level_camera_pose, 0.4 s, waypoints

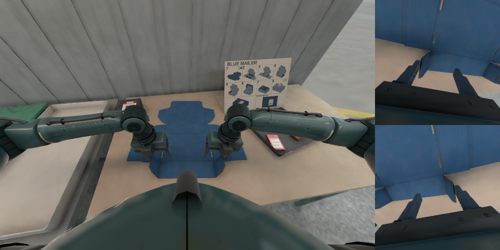R 110 447 253, -15 99 0, 99 15 1, 77. L -113 446 252, 15 99 2, 99 -15 1, 78. Base. Head 0 47. Camera 538, 0 73 68, 100 0 0
R528612313485599500599515501077 L472612313515599502599485501078 B500500500 E500500

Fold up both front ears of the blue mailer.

R515617313461592498592539501040 L484617313539592501592461500040 E497496
